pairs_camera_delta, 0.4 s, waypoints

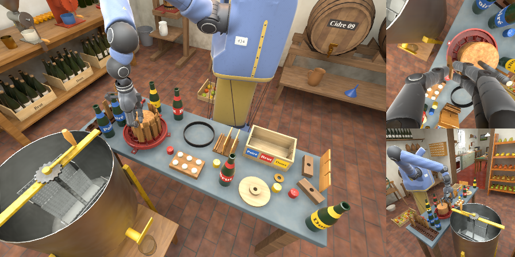R -250 -30 824, -1 66 75, -1 -75 66, 3, tips 0 -13 177, 15 13 178, -15 12 178. Base. Camera 824, 1 -66 -75

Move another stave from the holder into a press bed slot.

position x=-2 y=+5 z=+6 rotation rx=-0.1 ry=+0.7 rz=+0.5 grip=-3 thumb thumb_x=+0 thumb_y=+7 thumb_z=-4 index index_x=+0 index_y=-5 index_z=-2 middle middle_x=+0 middle_y=-6 middle_z=-2 | base forward=+0 left=+0 turn_left=+0.0
